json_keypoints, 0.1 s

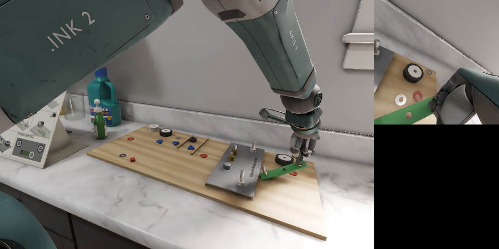R 712 -198 74, 0 0 -100, 95 -31 1, 0, tips 21 44 80, 17 47 124, 6 43 75. Base. Camera 103 -232 362, 76 55 -34, 59 -80 3
{"arm": {"points": [711.8, -197.1, 194.5, 702.8, -194.6, 74.4, 721.8, -200.8, 74.5], "thumb": [21.4, 44.4, 80.1], "index": [17.2, 47.4, 124.4], "middle": [5.9, 43.5, 74.7]}, "base": [0.0, 0.0, 0.000]}

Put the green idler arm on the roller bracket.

{"arm": {"points": [721.8, -205.4, 194.7, 712.2, -202.8, 74.7, 731.2, -209.1, 74.7], "thumb": [21.4, 44.5, 80.1], "index": [19.2, 38.5, 120.8], "middle": [5.7, 43.1, 75.1]}, "base": [-0.1, 0.0, 0.000]}
